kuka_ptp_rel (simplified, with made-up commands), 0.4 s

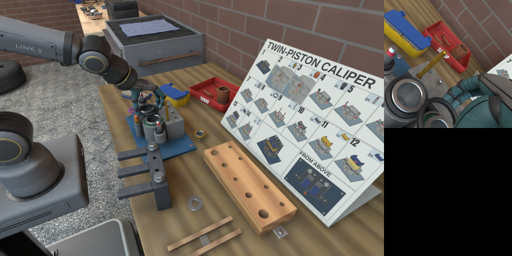R joints -3 -17 -12 129 15 34 -29, 415 -15 111, 0 1 -100, 99 17 0, 53, tips 12 5 105, 20 71 105, 5 71 105. Torso joints 453. Base. Camera 305 -563 457, 32 72 -62, 90 -43 -3

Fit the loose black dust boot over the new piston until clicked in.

PTP_REL {A1 -2.61, A2 2.12, A3 -5.40, A4 -0.46, A5 5.84, A6 0.96, A7 -11.62}
GRIP(38.3)
